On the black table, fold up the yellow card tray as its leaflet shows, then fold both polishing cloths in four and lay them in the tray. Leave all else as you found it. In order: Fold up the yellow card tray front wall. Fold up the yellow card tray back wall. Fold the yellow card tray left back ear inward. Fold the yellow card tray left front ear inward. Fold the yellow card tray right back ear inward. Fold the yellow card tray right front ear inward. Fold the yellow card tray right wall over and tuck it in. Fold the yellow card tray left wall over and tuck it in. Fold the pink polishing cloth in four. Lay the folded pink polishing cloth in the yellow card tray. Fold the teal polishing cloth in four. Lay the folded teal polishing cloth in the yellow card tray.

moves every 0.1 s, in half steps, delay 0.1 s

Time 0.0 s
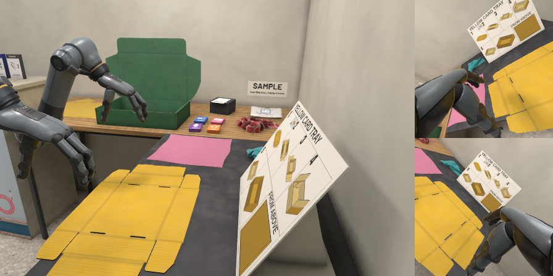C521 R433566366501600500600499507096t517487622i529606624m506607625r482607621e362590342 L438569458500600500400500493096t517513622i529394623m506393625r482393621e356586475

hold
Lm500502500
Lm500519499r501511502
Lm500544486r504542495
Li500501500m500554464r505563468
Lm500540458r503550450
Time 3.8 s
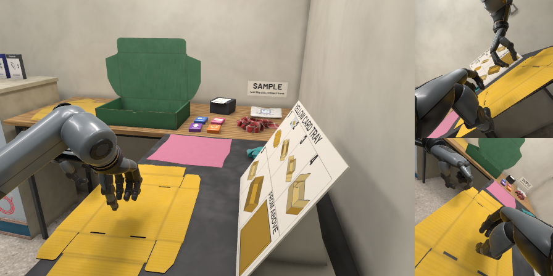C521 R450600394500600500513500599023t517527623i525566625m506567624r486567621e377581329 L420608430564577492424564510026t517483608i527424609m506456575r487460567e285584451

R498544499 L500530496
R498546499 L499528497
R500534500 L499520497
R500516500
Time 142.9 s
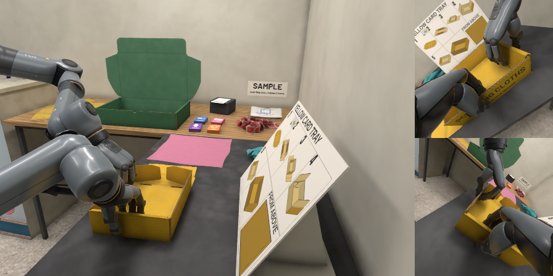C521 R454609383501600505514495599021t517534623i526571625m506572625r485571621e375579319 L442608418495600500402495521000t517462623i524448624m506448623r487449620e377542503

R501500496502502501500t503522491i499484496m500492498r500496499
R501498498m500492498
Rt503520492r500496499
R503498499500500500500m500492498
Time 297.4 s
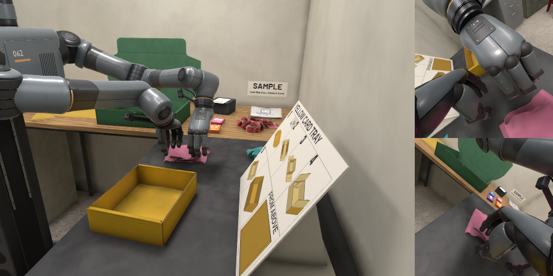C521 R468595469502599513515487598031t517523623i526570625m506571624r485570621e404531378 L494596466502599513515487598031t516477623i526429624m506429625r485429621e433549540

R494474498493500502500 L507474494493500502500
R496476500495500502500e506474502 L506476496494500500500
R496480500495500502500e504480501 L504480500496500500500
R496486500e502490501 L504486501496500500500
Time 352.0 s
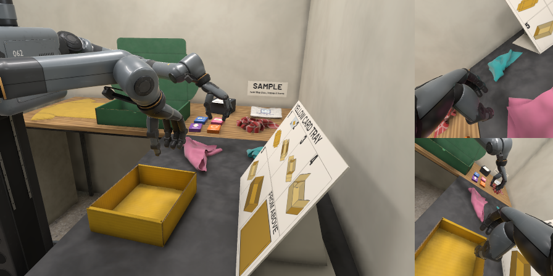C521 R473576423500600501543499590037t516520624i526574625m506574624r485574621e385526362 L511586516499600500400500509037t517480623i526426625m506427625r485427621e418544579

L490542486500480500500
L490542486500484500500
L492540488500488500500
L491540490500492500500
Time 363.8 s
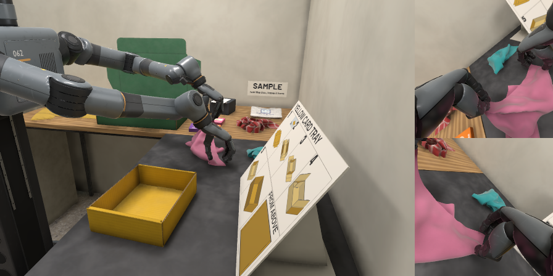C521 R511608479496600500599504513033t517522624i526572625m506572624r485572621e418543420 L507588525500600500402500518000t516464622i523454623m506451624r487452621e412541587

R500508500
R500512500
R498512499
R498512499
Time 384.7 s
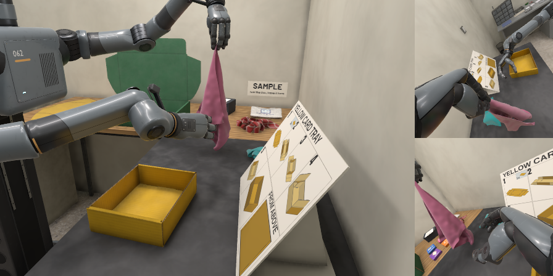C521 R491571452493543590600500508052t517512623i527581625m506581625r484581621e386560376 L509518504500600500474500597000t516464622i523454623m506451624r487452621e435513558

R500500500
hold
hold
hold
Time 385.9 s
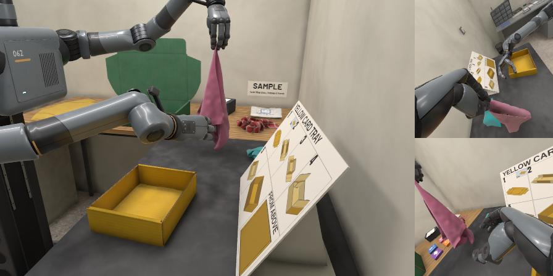C521 R491572452493543590600500508052t517512623i527581625m506581625r484581621e386560376 L509518504500600500475500597000t516464622i523454623m506451624r487452621e435513558

hold
hold
hold
hold
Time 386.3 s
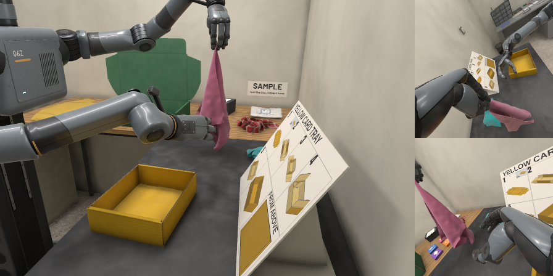C521 R491572452493543590600500508052t517512623i527581625m506581625r484581621e386560376 L509518504500600500475500597000t516464622i523454623m506451624r487452621e435513558

hold
hold
hold
hold
hold
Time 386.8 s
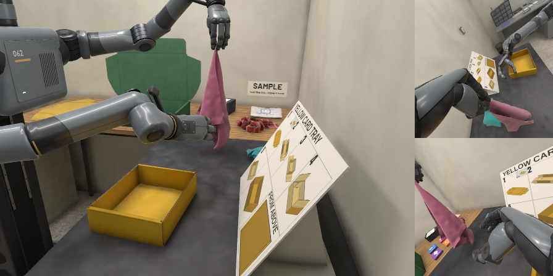C521 R491572452493543590600500508052t517512623i527581625m506581625r484581621e386560376 L509518504500600500475500597000t516464622i523454623m506451624r487452621e435513558

hold
hold
hold
L494500500499512497500e499494504
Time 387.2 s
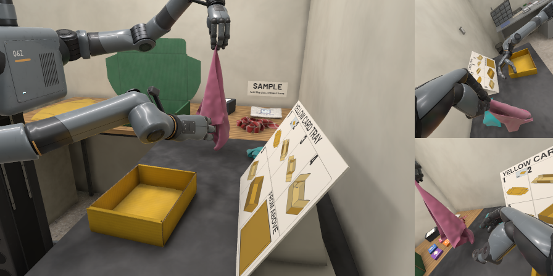C521 R491572452493543590600500508052t517512623i527581625m506581625r484581621e386560376 L509518504500600500475500597000t516464622i523454623m506451624r487452621e435513558

L490500498498522493500
L489500500498526493500
R500500500502500501500 L489500500498526493500
L490500498498526493500
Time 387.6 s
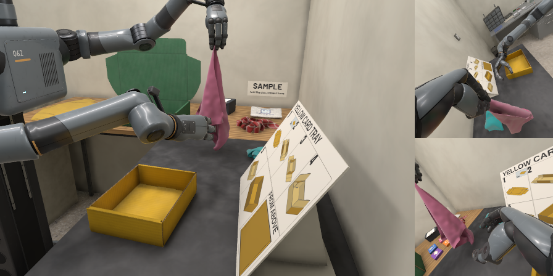C521 R491571452493543590600500508052t517512623i527581625m506581625r484581621e386560376 L507518504504600499490502599000t516464622i523454623m506451624r487452621e435512559

L489502500498526493500
R498498499 L489502500498528493500
L489500500498528493500
L487500500498528493500
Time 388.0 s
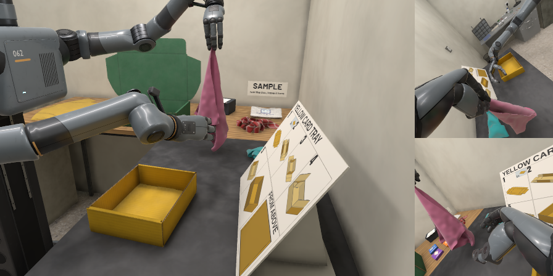C521 R491571452493542591600500508052t517512623i527581625m506581625r484581621e386560376 L505518504509600496510503599000t516464622i523454623m506451624r487452621e435513558

L487500500498526493500
L489502500498526495500
L489502500498526495500
L489500500498526493500
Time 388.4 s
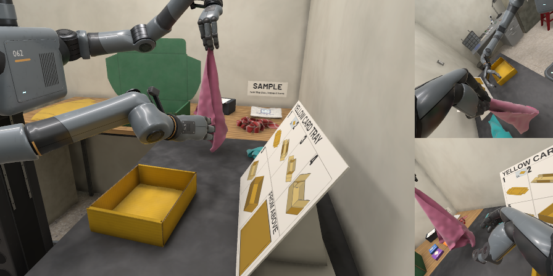C521 R491571452493542591600500508052t517512623i527581625m506581625r484581621e386560376 L503518503513599492530504595000t516464622i523454623m506451624r487452621e435513556

L489500500498526493500
L489500500498526493500
L491500501500524494500e498488499
L491502501500522494500e495482507
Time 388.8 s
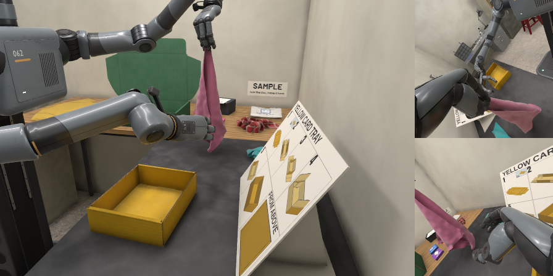C521 R491571452493542591600500508052t517512623i527581625m506581625r484581621e386560376 L501518503516598488548503588000t516464622i523454623m506451624r487452621e436512556

L491500501498520495500e496488505
L491500501498520495500e500490500
L494500500500520496500e496488499
L494500500500518496500
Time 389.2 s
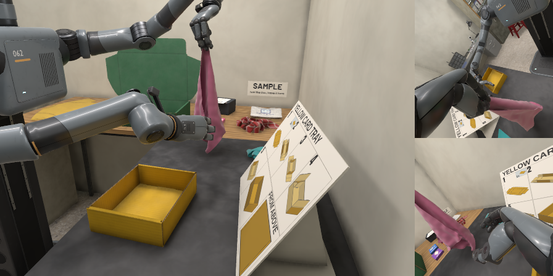C521 R491571452493542591600500508052t517512623i527581625m506581625r484581621e386561376 L499519503518597485561501579000t516464622i523454623m506451624r487452621e435510556

L494502500499514497500
L496500500499508497500
hold
hold
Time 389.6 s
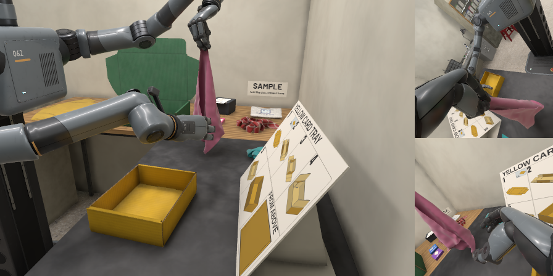C521 R491571452493542591600500508052t517512623i527581625m506581625r484581621e386560376 L498519503519597482568500574000t516464622i523454623m506451624r487452621e435509556

hold
R500500500
hold
hold
hold
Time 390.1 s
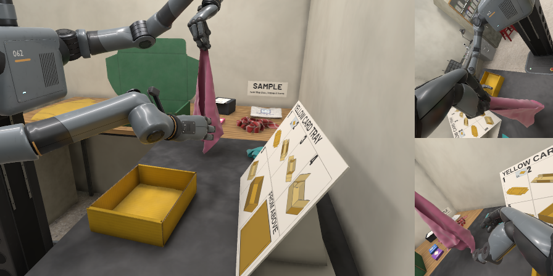C521 R491571452493542591600500508052t517512623i527581625m506581625r484581621e386561376 L498519503519597482567500574000t516464622i523454623m506451624r487452621e435509556

hold
hold
hold
hold
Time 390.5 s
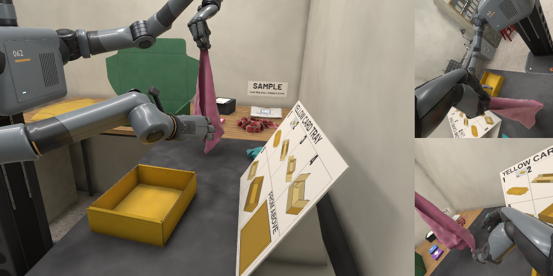C521 R491571452493542591600500508052t517512623i527581625m506581625r484581621e386560376 L498519503519597483567500574000t516464622i523454623m506451624r487452621e435509556

hold
hold
hold
hold
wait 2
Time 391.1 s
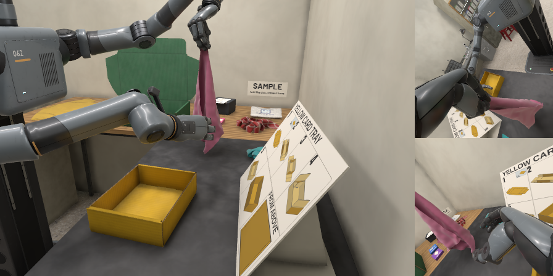C521 R491571452493542591600500508052t517512623i527581625m506581625r484581621e386561376 L498519503519597483567500574000t516464622i523454623m506451624r487452621e435509556

hold
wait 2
R501500503t500501500m500499500r500499500
R505504515500494500500t500505500i499494499m500495500r500495500
R510508530502490501500t500505500i499490499
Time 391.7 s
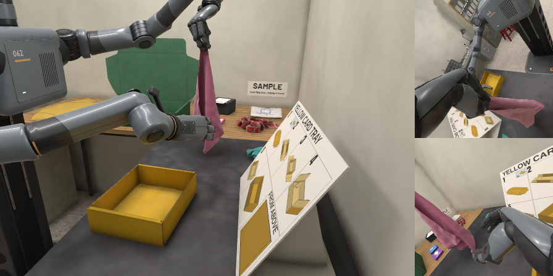C521 R492572453493542590600500508051t517513623i527581625m506580625r484580621e387561377 L498519503519597483567500574000t516464622i523454623m506451624r487452621e435510556

R516512538504488501500t500505500i500495500m500495500r500495500
R518514539504486501500t500504500i500496500m500495500r500495500
R518512539504486500500t500504500m500496500
R516510536504488500500t500504500
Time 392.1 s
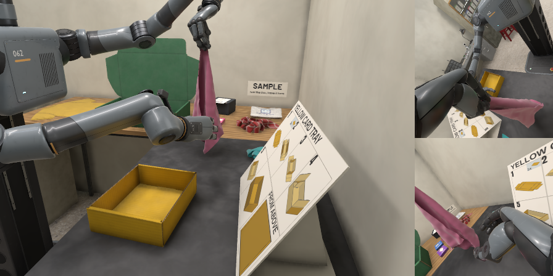C521 R495574460483539590598501518038t517519624i526573625m506573625r485573621e394562385 L498519503519597483567500574000t516464622i523454623m506451624r487452621e435509556

R514510535504488501500i500498500
R514510535504488501500t500501500i500499500
R513510535504488501500t500502500i500499500m500499500
R514510531504490501500t499500500i500501500
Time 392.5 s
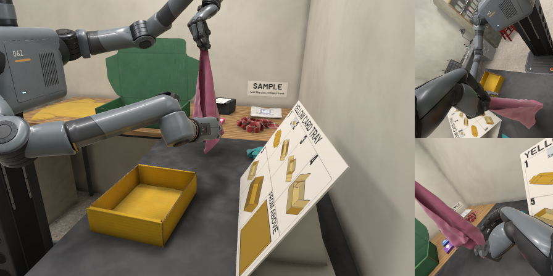C521 R498576468475536590596500527033t517522624i526571625m506572624r485572621e401562394 L498519503519597483567500574000t516464622i523454623m506451624r487452621e435509556

R513508528502492501500
R509506522502492501500
R503502514
Rm500501500
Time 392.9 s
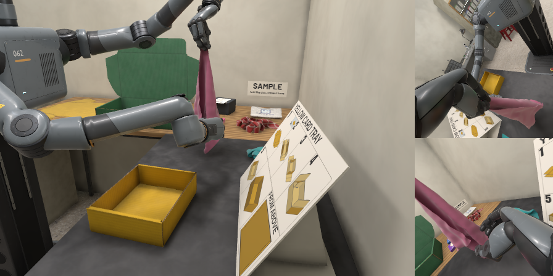C521 R500578473468534589594500534033t516522624i526572625m506571624r485572621e406560400 L498519503519597483567500574000t516464622i523454623m506451624r487452621e435509556

hold
hold
Rt501500500
Rt501503500i500498500m500497500r500497500
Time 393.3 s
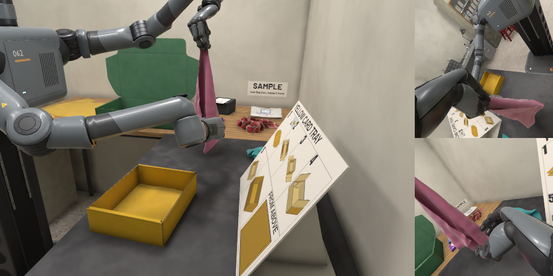C521 R500578474468534589594500534034t516522624i526572625m506572624r485572621e406560400 L498519503519597483567500574000t516464622i523454623m506451624r487452621e435509556

R491500501500496500500i500499500m500499500 L494500500
R482500504502492501500t500507499i500497500m500498500 L487500500
R478500507502490501500t499500500i500500501m500499500r500499500 L485500501
R479500509502490501500t500503500i500498500m500498500e500498496 L484498503
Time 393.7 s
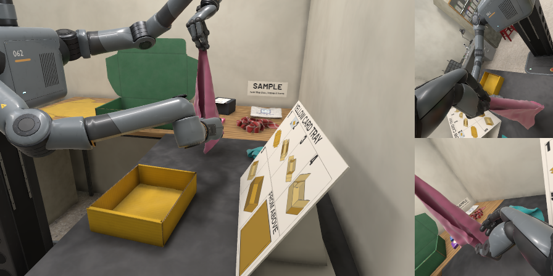C521 R497578474464533587593500538027t517526623i526570625m506570624r485569621e405561400 L496519503519597483567500574000t516464622i523454623m506451624r487452621e435511558

R479500511502490501500t500498500e501498498 L484500503
R481500510502490501500t500499500 L485500501
R482502513502490501500 L485500501
R486502514502490501500 L485500501
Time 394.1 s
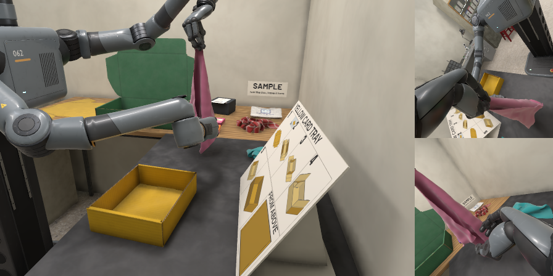C521 R493578477458532585590500544027t517525623i525569625m506568624r485569621e405560400 L493519503519597483567500574000t516464622i523454623m506451624r487452621e433512561

R488502515502490501500 L485500501
R490502515502490501500 L487500501
R494502517500490500500 L487498501e492496514
R496502518500492500500 L487498500
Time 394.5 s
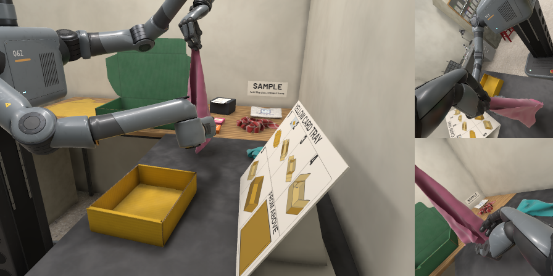C521 R490579480452531582586500551027t517525623i525569625m506568624r485569621e407560404 L490519504519597482567500574000t516464622i523454623m506451624r487452621e432513564

R497502518500494500500 L489498500
R499502519500496500500 L489500500
R499504519
R499504521500498500500
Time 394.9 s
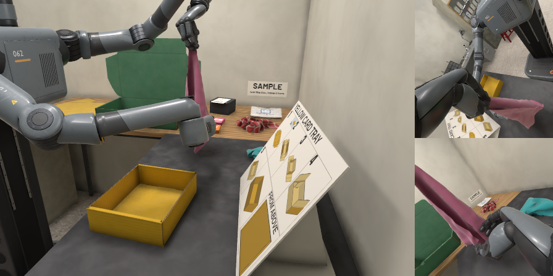C521 R490579483449531580584500554027t517525623i525569625m506568624r485569621e409559407 L488519504519597482567500574000t516464622i523454623m506451624r487452621e431513566

R498504523500496500500
R499502521
R499504521500498500500
R499504519500498500500
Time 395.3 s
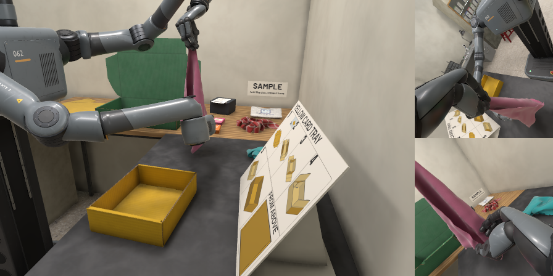C521 R490580488447531579583500556027t517525623i525569625m506568624r485569621e410558411 L488519504519597482567500574000t516464622i523454623m506451624r487452621e431513566

R499502519
R500502517500498500500
R501502509
R499500504
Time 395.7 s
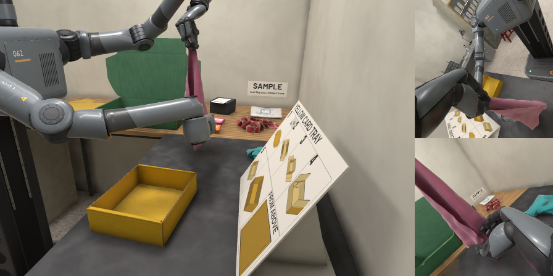C521 R490581492446531578582500557027t517525623i525569625m506568624r485569621e411557414 L488519504519597482567500574000t516464622i523454623m506451624r487452621e431513566

hold
hold
hold
hold
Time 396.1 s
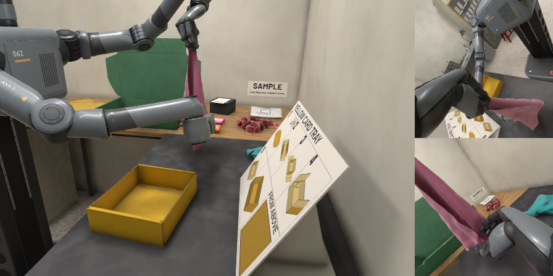C521 R490581492446531578582500557027t517525623i525569625m506568624r485569621e411558414 L488519504519597482567500574000t516464622i523454623m506451624r487452621e431513566

hold
hold
hold
hold
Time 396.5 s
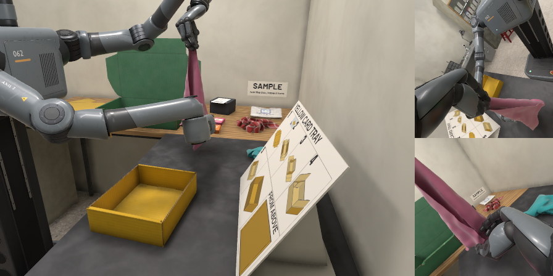C521 R490581492446531578582500557027t517525623i525569625m506568624r485569621e411558414 L488519504519597482567500574000t516464622i523454623m506451624r487452621e431513566

hold
hold
hold
hold
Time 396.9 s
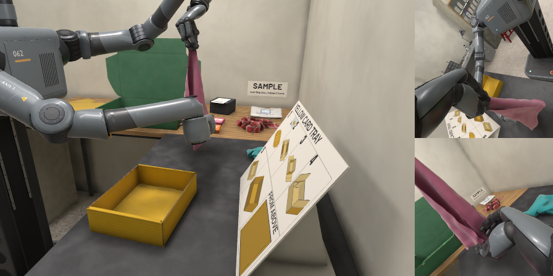C521 R490581492446531578582500557027t517525623i525569625m506568624r485569621e411558414 L488519504519597482567500574000t516464622i523454623m506451624r487452621e431513566

hold
hold
R502502507
R503504514
R504504518
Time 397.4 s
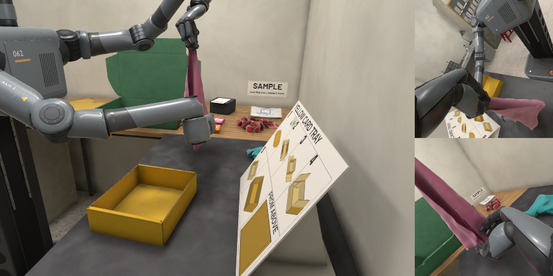C521 R490581493446531578582500557027t517525623i525569625m506568624r485569621e412557415 L488519504519597482567500574000t516464622i523454623m506451624r487452621e431513566

R502504518
R500504517
R497504518500498500500
R496504518500496500500
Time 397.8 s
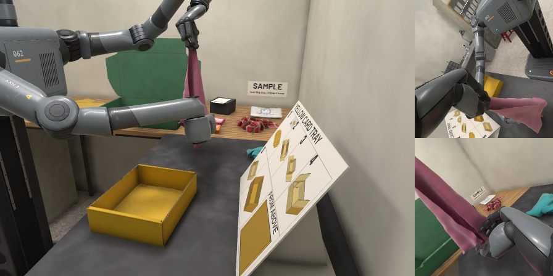C521 R490582496446530578582500557027t517525623i525569625m506568624r485569621e413556419 L488519504519597482567500574000t516464622i523454623m506451624r487452621e431513566

R492502516500496500500
R491502514498494499500
R491502512498494499500
R490500509500494500500
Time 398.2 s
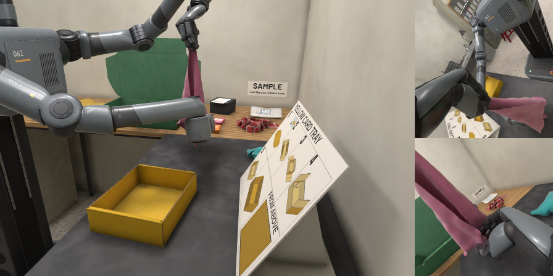C521 R489583500443531576580501560027t517525623i525569625m506568624r485569621e413555421 L488519504519597482567500574000t516464622i523454623m506451624r487452621e431513566

R490500509500494500500
R491500507500494500500
R492500505
hold
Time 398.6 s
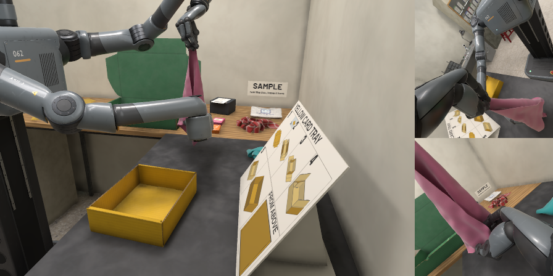C521 R487583501440531574577500563027t517525623i525569625m506568624r485569621e414555423 L488519504519597482567500574000t516464622i523454623m506451624r487452621e431513566

R496500499
hold
hold
hold
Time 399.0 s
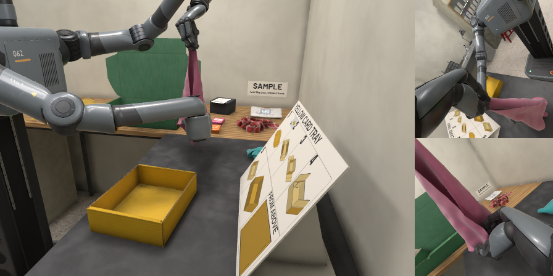C521 R486583501440531574578501563027t517525623i525569625m506568624r485569621e413555422 L488519504519597482567500574000t516464622i523454623m506451624r487452621e431513566

hold
hold
R500500500
hold
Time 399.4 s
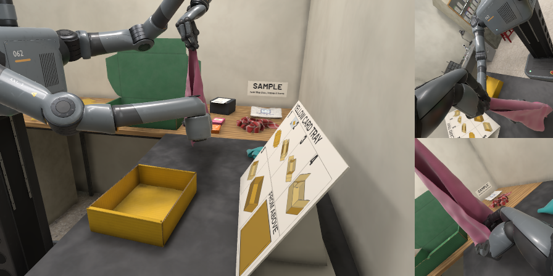C521 R486583501440531574577500563027t517525623i525569625m506568624r485569621e413555422 L488519504519597482567500574000t516464622i523454623m506451624r487452621e431513566

hold
hold
hold
hold
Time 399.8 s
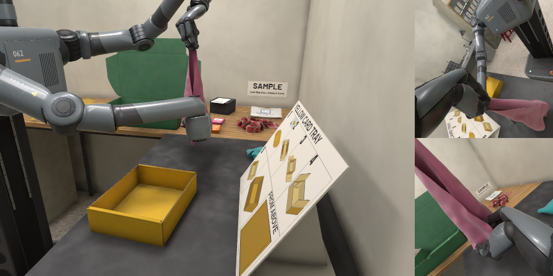C521 R486583502440531574577500563027t517525623i525569625m506568624r485569621e413555422 L488519504519597482567500574000t516464622i523454623m506451624r487452621e431513566

hold
hold
hold
hold
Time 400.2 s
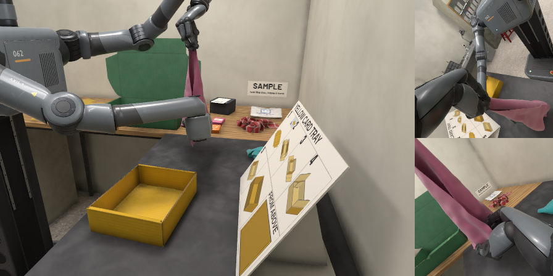C521 R486583502440531574577500563027t517525623i525569625m506568624r485569621e413555422 L488519504519597482567500574000t516464622i523454623m506451624r487452621e431513566

hold
hold
hold
hold
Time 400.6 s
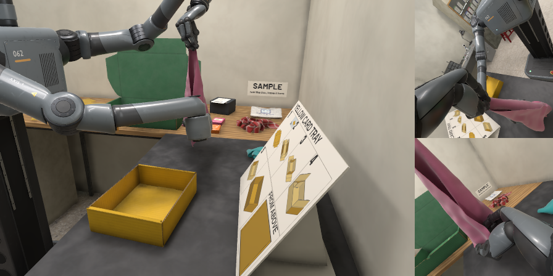C521 R486583501440531574577500563027t517525623i525569625m506568624r485569621e413555422 L488519504519597482567500574000t516464622i523454623m506451624r487452621e431513566

hold
hold
hold
hold
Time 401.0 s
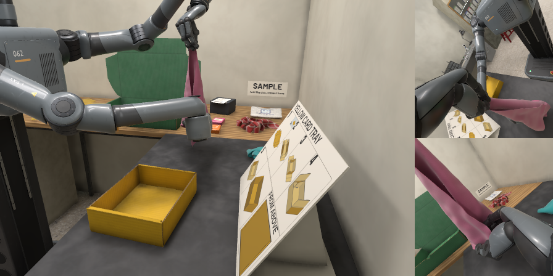C521 R486583501440531574577500563027t517525623i525569625m506568624r485569621e413555422 L488519504519597482567500574000t516464622i523454623m506451624r487452621e431513566

hold
R501500498t500503500i500497500m500496500r500496500
Rt500504500i500495500m500495500r500495500
R501498496m500495500r500495500
R501500496t500503500i500495500m500495500r500495500
R504500495t500503500i500495500m500495500r500495500
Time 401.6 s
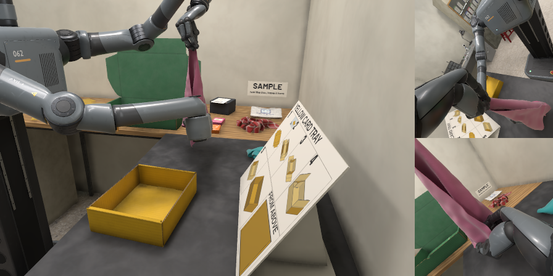C521 R486583501440531574577500563018t517529623i525564625m506563625r486564621e414555422 L488519504519597482567500574000t516464622i523454623m506451624r487452621e431513566

Rt500503500i500495500m500495500r500495500
Rt500504500i500495500m500495500r500495500
Rt500504500i500495500m500495500r500495500
Rt500504500i500495500m500495500r500495500
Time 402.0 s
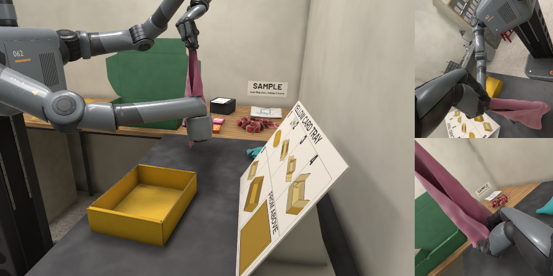C521 R487583501440531574577500563008t517533623i524558625m506557625r486557621e414554423 L488519504519597482567500574000t516464622i523454623m506451624r487452621e431513566

Rt500504500i499495500m500495500r500495500
Rt500504500i499494500m500495500r500494500
Rt500504500i499494499m500495500r501494500
Rt500505500m500495500
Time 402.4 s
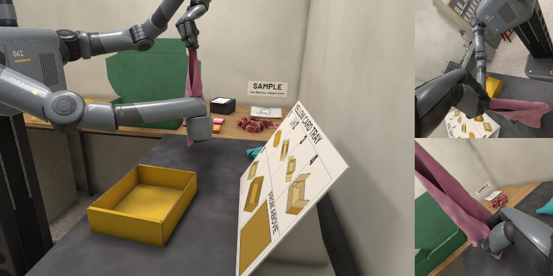C521 R487583501440531574577500563000t517536624i524552625m506551625r487551621e414554423 L488519504519597482567500574000t516464622i523454623m506451624r487452621e431513566

hold
Rt501507498i500495498m500497498
Rt501513496i499492497m500495497
Rt502516495i499490497m500494497
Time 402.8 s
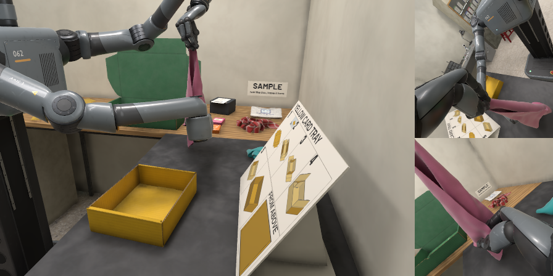C521 R487583501440531574577500563000t517536625i524551625m506549626r487548621e414554423 L488519504519597482567500574000t516464622i523454623m506451624r487452621e431513566

hold
hold
R500498496499500497500i499491496 L503500503502496501500
R501496492495502496500t502517494 L506500507502492501500
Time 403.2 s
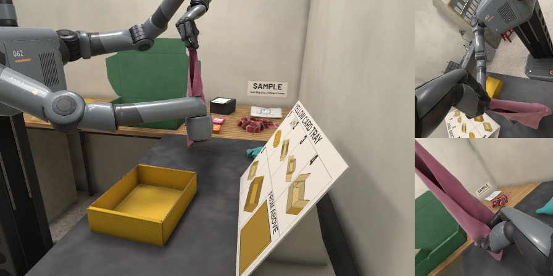C521 R487583500440531574577500563000t516535625i524550625m506549626r487548621e414555422 L488519504519597483567500574000t516464622i523454623m506451624r487452621e431513566

R502494488493504495500e494506470 L508500507500488500500
R502492488493506495500e493506467 L505500508499486502500
R503490486494506493500e492506469 L507500511501484503500
R503490486494506493500 L509500510502482501500
